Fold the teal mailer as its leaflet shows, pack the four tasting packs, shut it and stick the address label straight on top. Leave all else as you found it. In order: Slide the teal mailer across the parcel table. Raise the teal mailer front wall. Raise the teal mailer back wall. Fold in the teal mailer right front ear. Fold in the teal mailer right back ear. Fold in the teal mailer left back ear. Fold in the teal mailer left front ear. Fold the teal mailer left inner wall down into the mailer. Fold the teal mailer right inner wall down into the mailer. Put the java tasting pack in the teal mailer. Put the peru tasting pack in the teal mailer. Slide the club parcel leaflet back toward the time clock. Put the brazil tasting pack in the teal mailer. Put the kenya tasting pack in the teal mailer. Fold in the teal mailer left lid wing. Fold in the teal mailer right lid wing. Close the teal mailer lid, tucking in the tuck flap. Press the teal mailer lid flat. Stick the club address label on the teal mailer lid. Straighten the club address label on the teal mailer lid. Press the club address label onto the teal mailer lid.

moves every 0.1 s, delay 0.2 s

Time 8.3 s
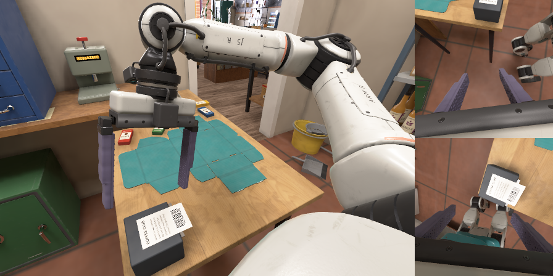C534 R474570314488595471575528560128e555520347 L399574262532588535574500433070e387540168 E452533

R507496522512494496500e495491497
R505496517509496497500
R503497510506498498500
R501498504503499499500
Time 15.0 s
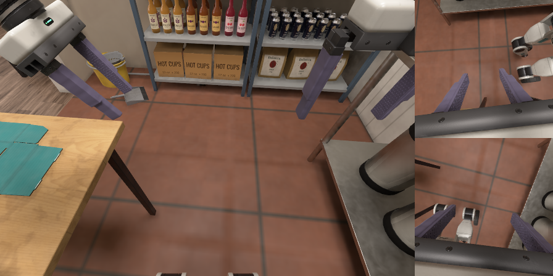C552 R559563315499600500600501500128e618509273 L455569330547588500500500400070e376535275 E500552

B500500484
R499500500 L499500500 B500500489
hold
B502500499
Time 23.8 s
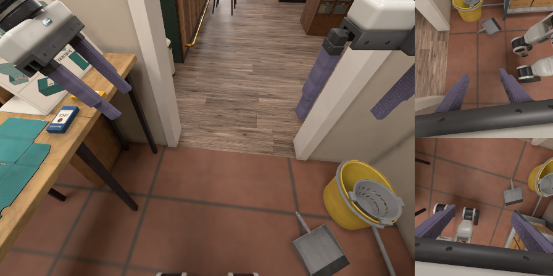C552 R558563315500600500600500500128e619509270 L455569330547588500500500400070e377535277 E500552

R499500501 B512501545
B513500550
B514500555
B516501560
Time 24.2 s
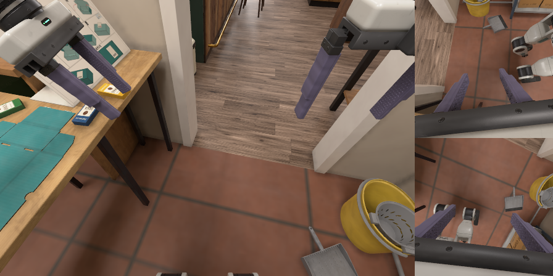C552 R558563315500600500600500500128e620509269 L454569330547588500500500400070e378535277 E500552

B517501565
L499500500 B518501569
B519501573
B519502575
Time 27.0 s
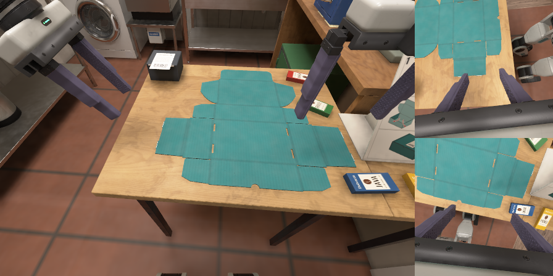C552 R558563315500600500600500500128e619509271 L455569330547588500500500400070e377535276 E500552

hold
R500500500
hold
hold
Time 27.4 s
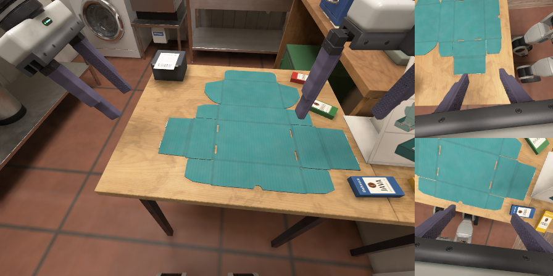C552 R558563315500600500600500500128e619509272 L455569330547588500500500400070e377535276 E500552

B496500496
B483500485
B469501472
L501498497 B462501465
R501499498 B466501469
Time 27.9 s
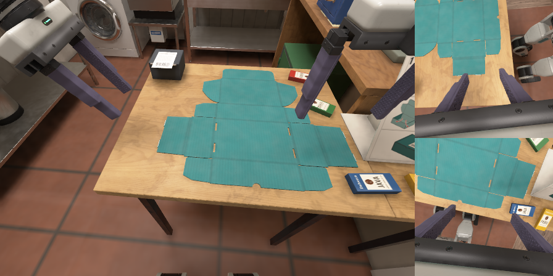C553 R558563314500600500600500500128e619509271 L455569329547588500500500400070e377535275 E500552

B480500482
R499501502
hold
hold
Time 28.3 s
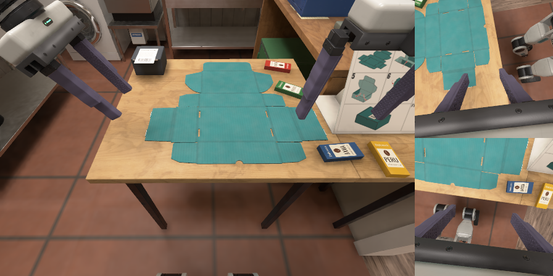C552 R559563315499600501600501500128e619509272 L455569330547588500500500400070e377535277 E500552

hold
hold
hold
L516515512500500498500
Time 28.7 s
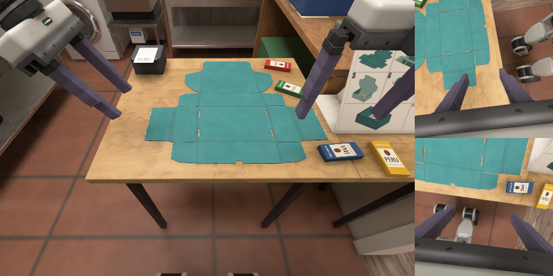C552 R558563315500600500600500500128e619509272 L455569330547588500500500400070e377535276 E500552

L533530524500500495500
L539537528500500495500
L539536528500500495500
L539535528501499494500
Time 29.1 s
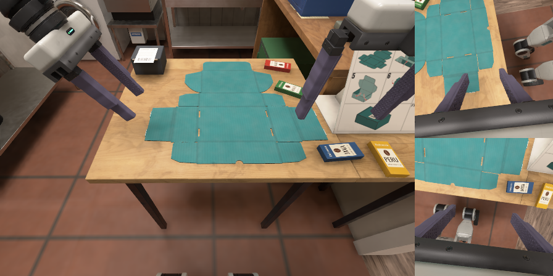C552 R558563315500600500600500500128e619509272 L462575335550586500500500400070e381538281 E500552

L538536529501499494500e526517520
L538536528501499494500
L539535528501499495500
L539535528501499495500
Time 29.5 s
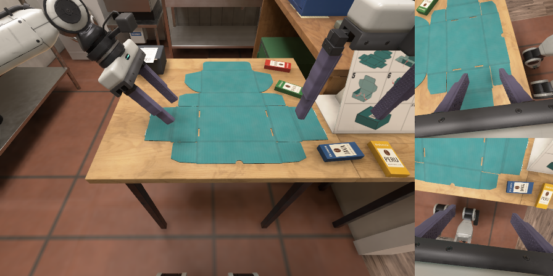C552 R558563315500600500600500500128e619509272 L479591347557582499500499400070e392546291 E500552

L536533527501499495500
L522521517
hold
hold
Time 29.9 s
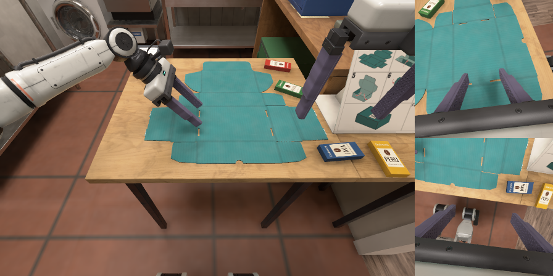C552 R558563315500600500600500500128e619509271 L495606359563577499500499400070e408555298 E500552

L500500501501500499500
L501500501
hold
L500499500
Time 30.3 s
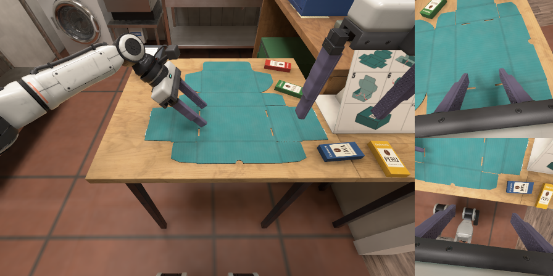C552 R558563315500600500600500500128e619509272 L497608360564577500500500400070e410556299 E500552

hold
hold
L500499501
hold
hold
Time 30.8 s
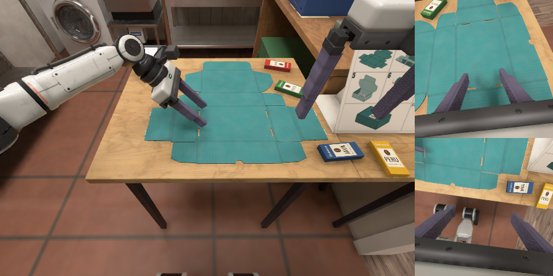C552 R558563315500600500600500500128e619509271 L497608360564576500500500400070e410556299 E500552

hold
L501512500
L502523501
L501520501
L500509501
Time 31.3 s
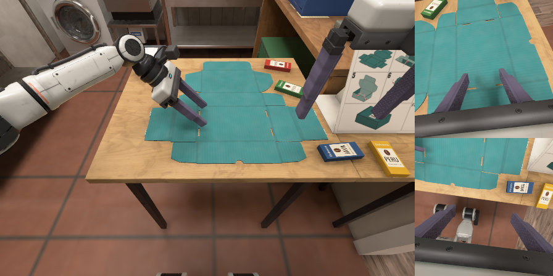C552 R558563315500600500600500500128e619509272 L497610361564576500500500400070e410557299 E500552

L499505500
L500505500
hold
hold
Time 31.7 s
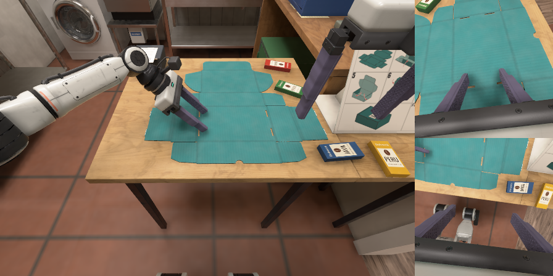C552 R558563315500600500600500500128e619509272 L498615361565576500500500400070e412560299 E500552

R478510499501512504500 L498504500
R455519497501525507500 L497503500
R446521496501529508500e484493516 L495502500
R446521496502529508500 L493503500
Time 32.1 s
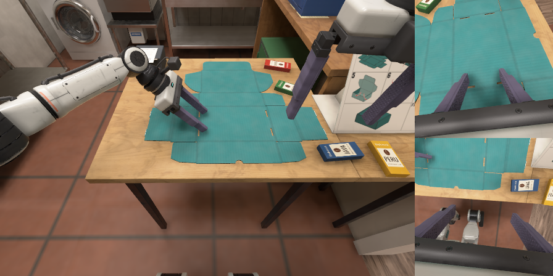C552 R552566314496600501599504487128e618509273 L497615361565576500500500400070e411560299 E500552

R447521497504529508500 L492503500
R448521497505529508500 L491503499e494496499
R448521498505529508500 L484503493
R448521498506529507500e459484521 L476503486
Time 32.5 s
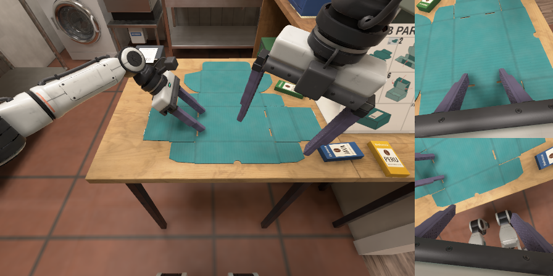C552 R529575313487599510583516446128e609506281 L495615361565576500500500400070e410560298 E500552

R448521498507529507500e449482521 L473503483
R448520498508529506500e439483520 L474501483
R450520498508529505500e428486517 L474502482
R451520498508529504500e420491512 L474502482
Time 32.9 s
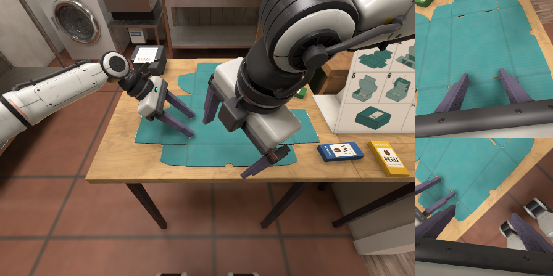C552 R509583312486596523555527421128e591500290 L487615356565576501501501400070e401560294 E500552

R451520498509529503500e416498506 L474502483
R454519498508527502500e420505499 L474501483
R471512498505516502500 L474502482
L475501483
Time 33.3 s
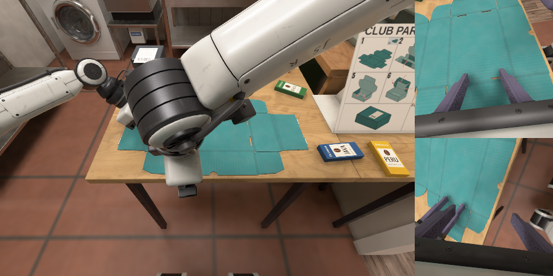C552 R485593311497591541510541409128e557496295 L475615348565576501501501400070e390559286 E500552

R500500501501501501500 L476501483
L477501484
L485501490
L494501497
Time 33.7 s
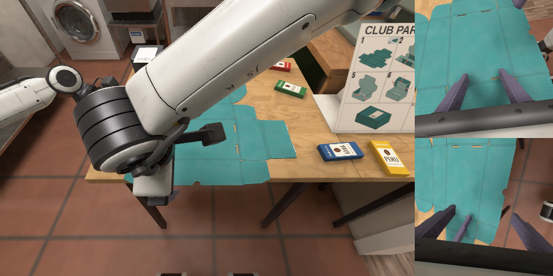C552 R480595310500590544500544410128e544497294 L464615341565576501501501400070e381558278 E500552

hold
hold
hold
R499512502502500500492 L500502500
R499524504504500500500
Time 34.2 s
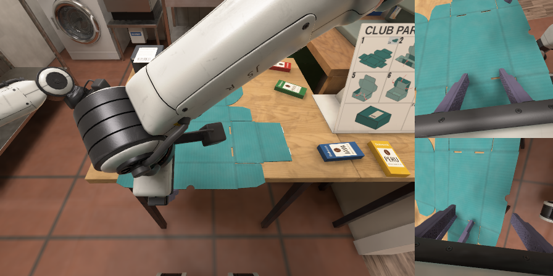C552 R480595310500590544500544410128e544497294 L461615339565576500500500400070e379557275 E500552

R499529504504500500500
R499527504504500500500
R499523503503500500490e491518507
R499517501e499521510
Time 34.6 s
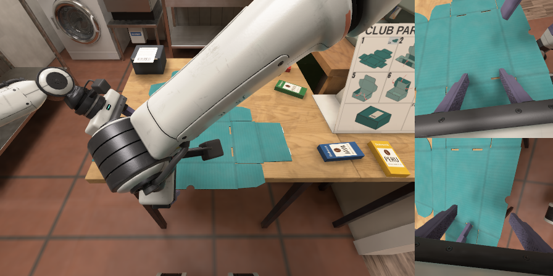C552 R480602312500588547500547412120e539501295 L461615339565576500500500400070e379557275 E500552

R500515500e501519509 L501502501
R500514500e500517507
R500508503e504514507
R500502507e508510506
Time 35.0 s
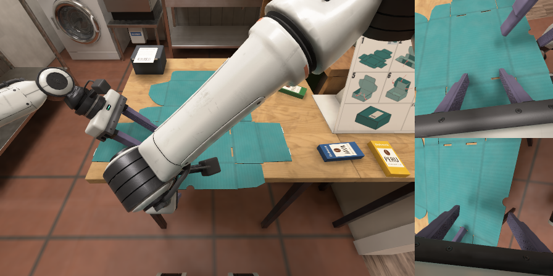C552 R480612312500587550500550413110e537509299 L461616339565576500500500400070e379558275 E500552

R500500510
R500499509500500500490
R500495506
R500490503500500500475
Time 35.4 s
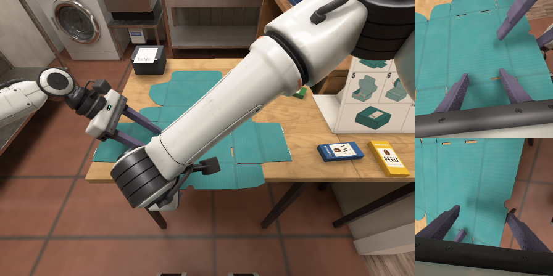C552 R480614315500586550500550414110e539514301 L461616339565576500500500400070e379558275 E500552

R500485504
R499483505501500501484
R499483504
R499482507501501500483
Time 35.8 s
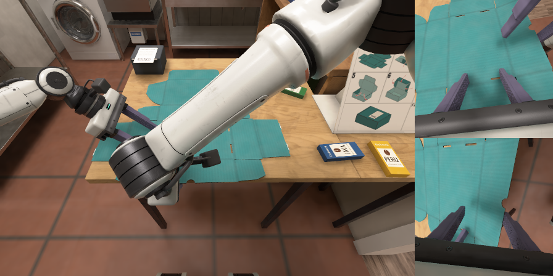C552 R480612316500587549501549413086e541512301 L461615340565576501501501400071e379557275 E500552

R499484508501501500500
R499486510501501501485
R500490510499500501500
R500494511497500500500
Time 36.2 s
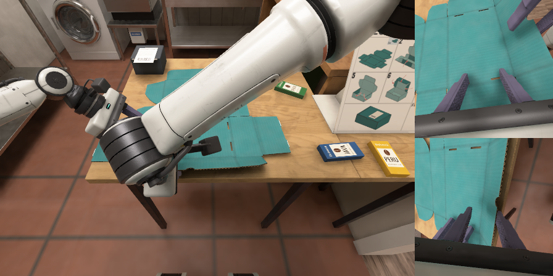C552 R480604317500587549501549413055e543508300 L461615340565576502502501400071e379557275 E500552

R500500510494501500500
R499505508490501500486
R500508507489500500500
R500509507489500500487
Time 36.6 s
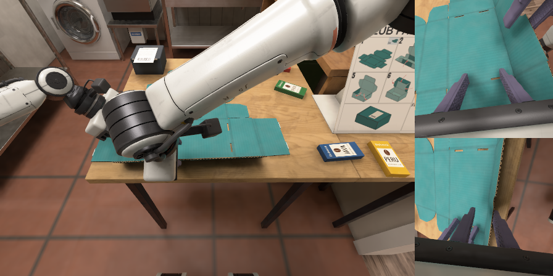C552 R480602320500590544500544410040e547509301 L461615340564576502502501400071e379557275 E500552

R500513507486500500500
R500516506484500501485
R500517504484501501500
R501520503486501500500
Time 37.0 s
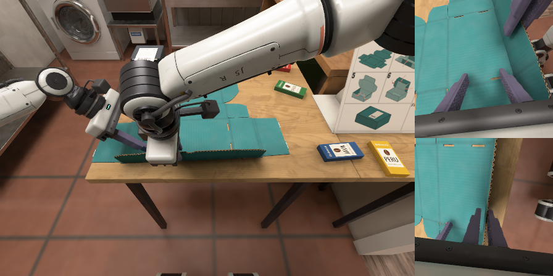C552 R480606322500597526501526403015e550515304 L461615340565576502502501400071e379558275 E500552

R501524499488501500500
R500501501500500500500 L500501501500500500500
hold
L499501501
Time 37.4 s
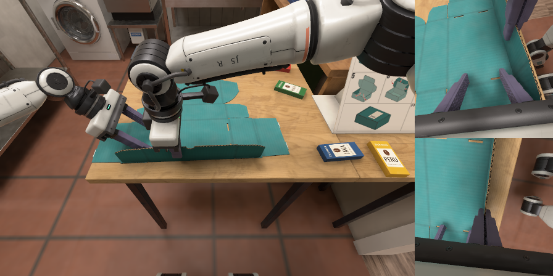C552 R479608323499599510503510401003e552521306 L461616340564577502502501400071e379558275 E500552

R500501501
hold
hold
L500493499
